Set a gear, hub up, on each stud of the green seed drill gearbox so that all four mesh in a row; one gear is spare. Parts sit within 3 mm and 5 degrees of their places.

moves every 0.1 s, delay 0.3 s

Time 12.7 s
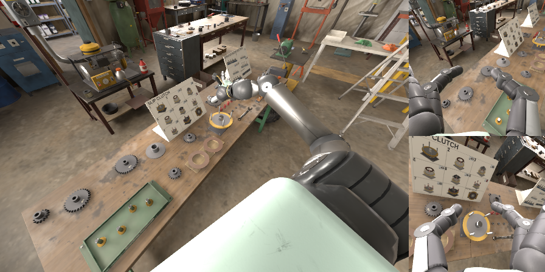C548 R512608415457553573559455567047t500467645i523603629m500531646r477603629e598597319 L371587262494525597598519501046t500533645i523398630m500469647r477398630e414614149

R472553484485509503500e463524497
R471546482486508502500
R472540481488506501500
R475533482490504500500
R479526483492503500500
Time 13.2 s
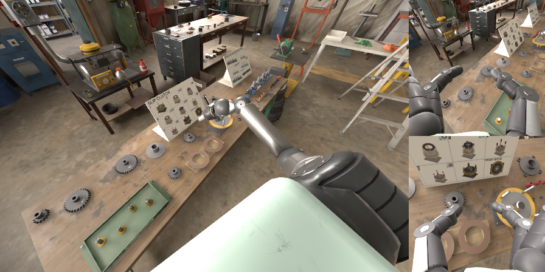C548 R497646410467574559577485562047t500467645i523603629m500531646r477603629e574616317 L371587262494525597598519501046t500533645i523398630m500469647r477398630e414614149

R483518486494503500500
R489512490496502499500
R494506494498500500500
R499502497499500500500
hold
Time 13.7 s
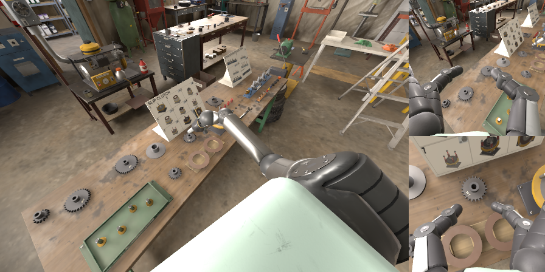C548 R485661402471582549582495557047t500467645i523603629m500531646r477603629e563621316 L371587262494525597598519501046t500533645i523398630m500469647r477398630e415614149

hold
hold
R495511511
R488524522
R484533529
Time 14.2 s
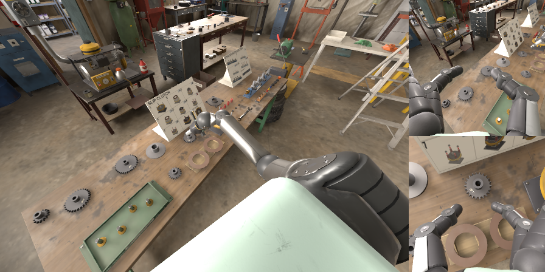C548 R484662401471583548582495557047t500467645i523603629m500531646r477603629e562621316 L371587262494525597598519501046t500533645i523398630m500469647r477398630e415614149

R484535531
R487530528
R490523521
R495512511
hold
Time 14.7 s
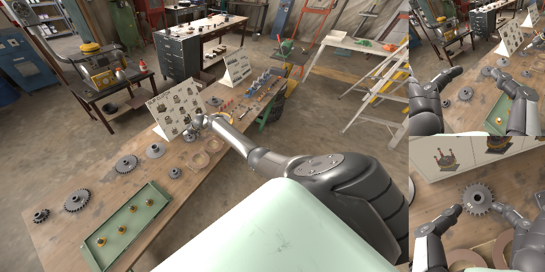C548 R477677414471583547582496557047t500467645i523603629m500531646r477603629e554618322 L371587262494525597598519501046t500533645i523398630m500469647r477398630e415614149

hold
hold
R501508499t500501500m500499500
R501516499m500497500
R501518498t500507499i500497503m500490498r500497503
